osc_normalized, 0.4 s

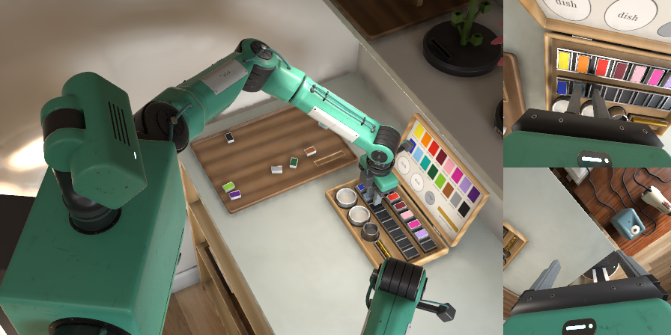R 542 50 235, 0 0 -100, 0 -100 0, 110. L 530 546 39, -1 1 -100, 53 -85 -2, 22. Camera 401 -592 1509, -11 63 -77, 99 12 -4

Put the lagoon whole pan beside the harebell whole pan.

[-0.009, 0.005, 0.005, 0.000, 0.000, 0.001, -1.00, -0.178, 0.329, 0.131, 0.002, -0.007, -0.341, 0.60]
